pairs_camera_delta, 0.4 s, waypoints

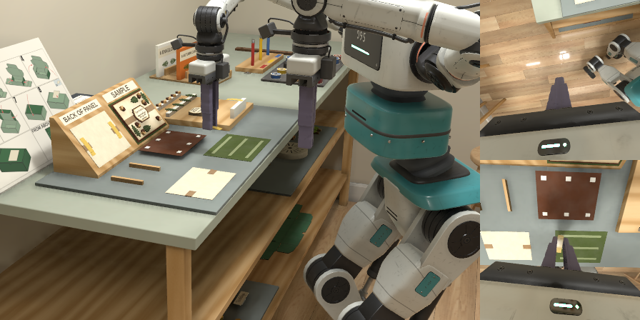R -75 -92 1728, -1 93 37, 43 -33 84, 15. L 121 -35 1269, -1 93 36, 35 -33 88, 0. Base. Camera 626, 2 -93 -36

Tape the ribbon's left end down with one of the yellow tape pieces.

R: position x=-15 y=+39 z=-105 rotation rx=-0.4 ry=+3.4 rz=+1.6 grip=-4 | L: position x=+0 y=+0 z=+0 rotation rx=+0.1 ry=+0.0 rz=+0.0 | base forward=+0 left=+0 turn_left=+0.0
